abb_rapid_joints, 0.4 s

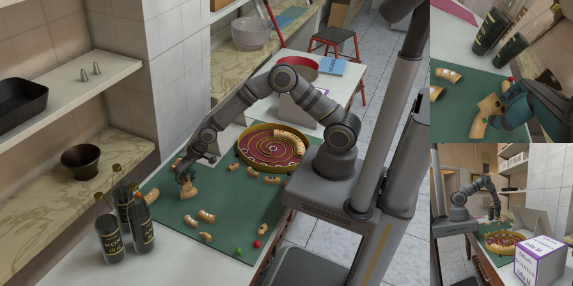R joints -2 49 26 92 -13 13 -19, 526 240 98, -5 -6 -100, 70 71 -8, 17, tips 13 18 104, 13 59 105, 5 37 53. Torso joints 581. Base. Camera -60 1059 1045, 39 -69 -61, -87 -49 0
MoveAbsJ [-2.1,48.7,25.7,92.3,-13.2,13.3,-19.0], vmax, fine, tool0;
g_MoveTo 17.5;
Set_thumb [12.9,18.1,104.3];
Set_index [12.8,58.8,105.2];
Set_middle [5.3,37.5,52.9];
Set_torso [580.8];
Set_base [0.0,0.0,0.0];

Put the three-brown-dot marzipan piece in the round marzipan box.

MoveAbsJ [2.7,47.9,29.2,95.6,-13.9,13.0,-22.7], vmax, fine, tool0;
g_MoveTo 2.2;
Set_thumb [14.0,31.7,101.3];
Set_index [14.4,45.7,102.1];
Set_middle [5.3,37.0,53.6];
Set_base [0.0,-0.1,0.0];
